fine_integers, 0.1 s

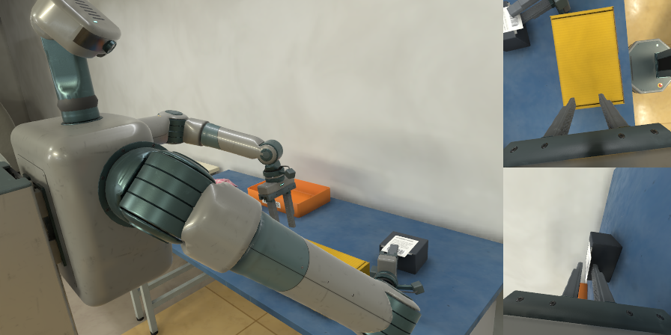R 833 -160 78, 93 38 -4, -4 -1 -100, 23. L 640 119 159, 1 -14 -99, -100 -4 0, 57. Base. Camera -156 -707 751, 61 73 -31, 74 -66 -11
83292,-16029,7763,-14022,9459,-9046,2270,64002,11934,15926,21906,-21117,1545,5710,0,0,0

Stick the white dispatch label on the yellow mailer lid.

83288,-16034,7741,-14034,9461,-9053,1570,64007,11924,15928,21907,-21116,1544,5710,0,-15,0
